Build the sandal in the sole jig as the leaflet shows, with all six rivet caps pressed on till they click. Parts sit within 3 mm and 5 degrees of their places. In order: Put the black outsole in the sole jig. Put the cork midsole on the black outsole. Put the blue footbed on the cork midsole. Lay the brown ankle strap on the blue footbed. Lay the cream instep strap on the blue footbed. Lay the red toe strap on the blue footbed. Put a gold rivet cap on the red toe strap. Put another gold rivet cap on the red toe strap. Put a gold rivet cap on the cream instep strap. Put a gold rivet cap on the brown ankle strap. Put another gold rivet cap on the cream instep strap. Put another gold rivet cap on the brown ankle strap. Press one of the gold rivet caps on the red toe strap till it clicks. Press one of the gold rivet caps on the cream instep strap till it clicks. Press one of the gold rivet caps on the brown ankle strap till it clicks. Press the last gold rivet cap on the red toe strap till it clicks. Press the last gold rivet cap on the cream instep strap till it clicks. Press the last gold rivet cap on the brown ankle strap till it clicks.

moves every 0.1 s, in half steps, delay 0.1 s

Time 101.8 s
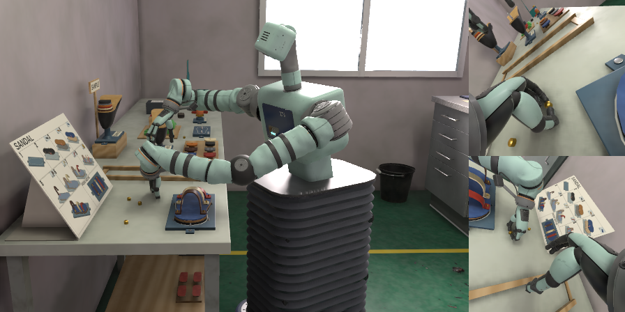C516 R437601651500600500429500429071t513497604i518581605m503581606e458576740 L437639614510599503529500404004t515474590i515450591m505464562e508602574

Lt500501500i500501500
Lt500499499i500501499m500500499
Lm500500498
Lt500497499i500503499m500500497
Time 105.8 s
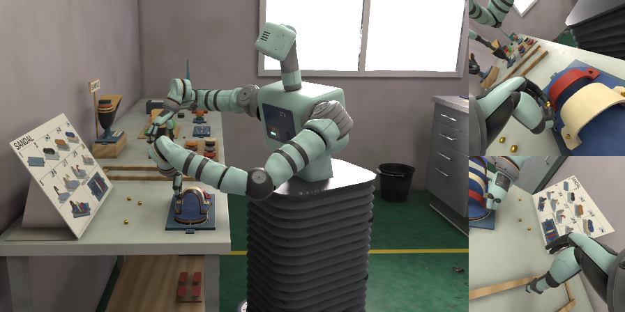C516 R437601652500600500429500429071t513497604i518581605m503581606e458576740 L458632597510599501501501400003t514474590i515452592m505464558e518606556

Lt500502500i500498500
Lt500503500i500497500
Lt500504500i499493500m500500501
Lt500502500m500500503
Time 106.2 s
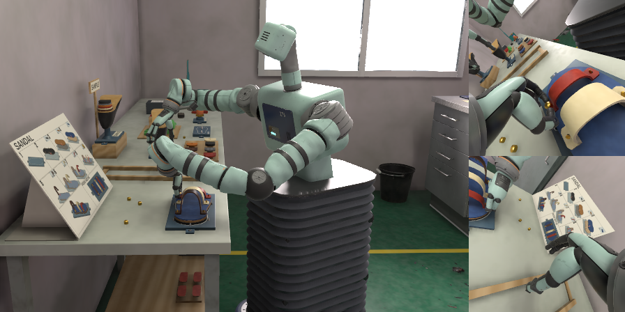C516 R437601652500600500429500429071t513497604i518581605m503581606e458576740 L458632597510599501501501400007t514476590i515449592m505464558e518606556

Lm500500504
hold
hold
Lm500500501
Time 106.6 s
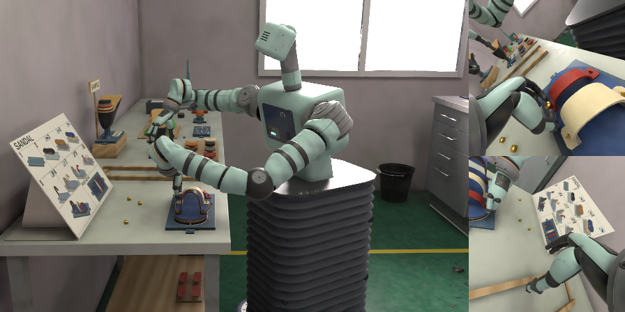C516 R437601652500600500429500429071t513497604i518581605m503581606e458576740 L458632597510599501501501400011t514478590i514443592m505464562e518606556

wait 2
L500478500
L496458500500498502500
L484452498500498508500
L470458499500500516500t500501500i500499499
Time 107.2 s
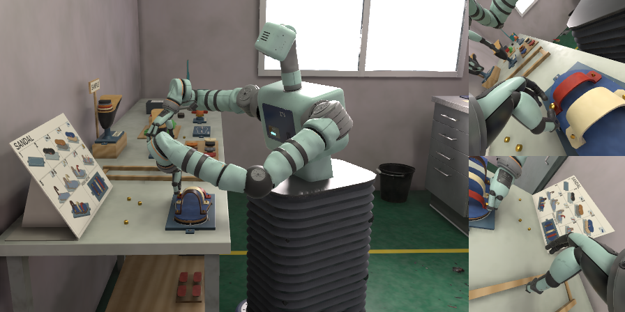C516 R437601651500600500429500429071t513497604i518581605m503581606e458576740 L456626597509600501501500400011t514478590i514443592m505464562e516602555

L456476497499500526500
L446494497499498532500i500499500e487510530
L440502497499498534500t500501500e489516534
L440504497499498534500e491512532
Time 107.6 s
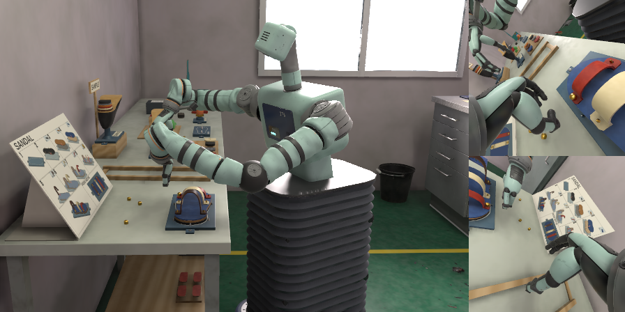C516 R437601652500600500429500429071t513497604i518581605m503581606e458576740 L445623596489599500502500400013t514478590i514442591m505464562e513603560

L444508497499496532500e492506522
L452512497499498528500e496500510
L466520497498498520500e496500508
L478526498e498498504
